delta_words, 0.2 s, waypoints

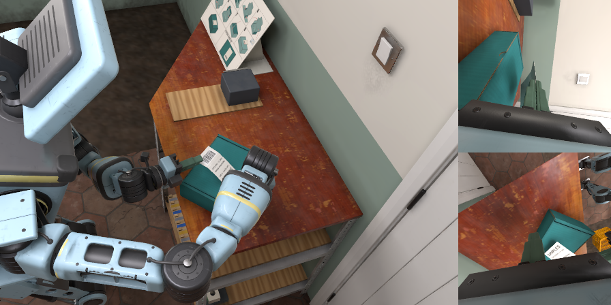R 121 971 599, -5 98 20, -99 -3 -12, 0. L -19 976 712, 84 9 54, 17 -98 -9, 0. Base. Camera 1120, 6 79 61, 100 -8 0

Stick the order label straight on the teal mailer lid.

R left 2 down 1 away 6 L right 1 down 3 away 1 tipaway 0 B500500500
